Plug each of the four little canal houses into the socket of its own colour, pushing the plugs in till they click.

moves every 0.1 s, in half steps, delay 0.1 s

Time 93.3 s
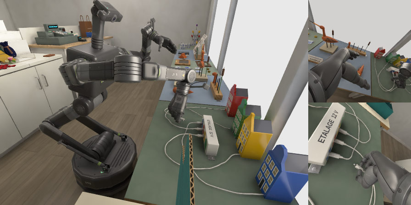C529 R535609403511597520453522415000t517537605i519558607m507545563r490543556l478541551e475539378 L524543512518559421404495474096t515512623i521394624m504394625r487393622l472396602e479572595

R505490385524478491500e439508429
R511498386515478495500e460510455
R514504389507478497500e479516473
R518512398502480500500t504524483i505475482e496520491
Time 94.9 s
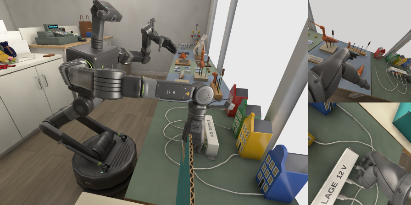C529 R544610363513591540476542413000t515538605i519558607m507545563r490543556l478541551e465545364 L525543511518559421404495474096t515512623i521394624m504394625r487393622l472396602e478572595

R526494501
R538492505
R533490507
hold
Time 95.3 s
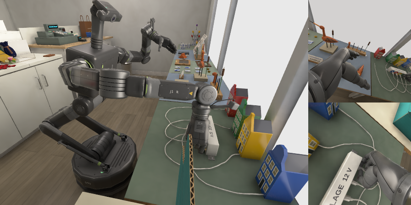C529 R549610363514591540474542413000t513539604i519559608m507545563r490543556l478541551e470547369 L524543511518559421404495474096t515512623i521394624m504394625r487393622l472396602e479572595

hold
hold
R502496502t505512493i503485492
R492498498t501500500i500499500
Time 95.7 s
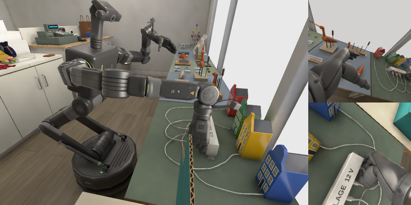C529 R549610363515591539474542413000t512539604i518559608m507545563r490543556l478541551e470547368 L524543511518559421404495474096t515512623i521394624m504394625r487393622l472396602e479572595

R492498500t500499500i500501500
Rt500499500
Rt500499500i500501500
Rt500498500i500501500
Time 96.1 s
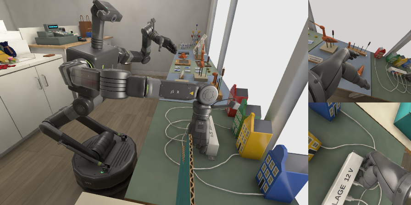C529 R549610363515591540475542413001t512536605i518561609m507545563r490543556l478541551e468546367 L525543512518559421404495474096t515512623i521394624m504394625r487393622l472396602e478572595

Rt502491502i500506499m500499504r500498504l500499502
Rt504491503i500506499m500499506r500499503l501498505
R496494499t503495501m500500506
R493486495t502494500i499506500m500500506r500497504l500500503
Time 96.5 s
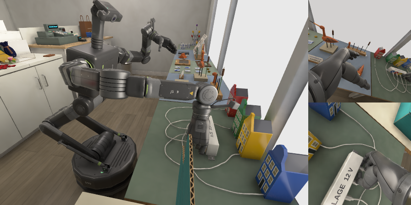C529 R548610363515591540476542413012t515528607i518567608m507544568r490542559l479540555e468546367 L525543511518559421404495474096t515512623i521394624m504394625r487393622l472396602e478572595

R482474496t500489500i498510500m500500505r500497504l500500503
R469460504499502496500i498509500l500500502e469472471
R453454519497504493500t500494500r500500502l500500502e453460462
R442452537496504491500
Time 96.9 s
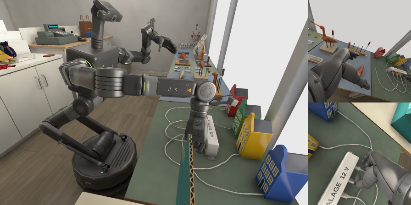C529 R544604363517591539476542413027t516518607i516577608m507544573r490539563l478539558e462541361 L525543511518559421404495474096t515512623i521394624m504394625r487393622l472396602e479572595

R433452550496504491500t500499500m500500501r500501502
R432454556496506491500
R431454558496506491500
R431454558494504491500r500501501l501499501e456474477
